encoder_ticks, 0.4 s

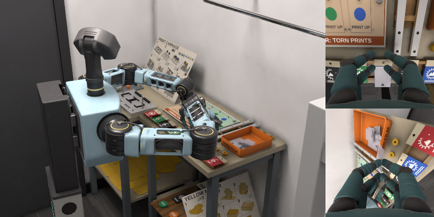R joints 87 29 -90 106 54 -63 -124, 551 14 121, 57 31 -76, -67 -36 -65, 0, tips 18 -2 131, 19 10 133, -19 6 132, -19 -3 132. L joints 80 44 -86 97 -106 83 -26, 530 185 43, 18 3 -98, 17 -99 0, 19, tips 19 18 131, 19 -18 131, -19 -18 131, -19 18 131. Torso joints 683. Base. Camera -222 -1435 1018, 31 84 -44, 93 -36 -2
3041,2381,1018,3251,2664,1332,643,0,18,-2,131,19,10,133,-19,6,132,-19,-3,132,2963,2546,1069,3155,837,2998,1750,19,19,18,131,19,-18,131,-19,-18,131,-19,18,131,683,0,0,2048

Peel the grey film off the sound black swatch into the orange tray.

3010,2253,1025,2921,2674,1461,519,0,19,28,110,19,-34,97,-19,-35,96,-19,39,94,2963,2555,1069,3159,838,2999,1744,19,19,18,131,19,-18,131,-19,-18,131,-19,17,131,683,0,0,2048
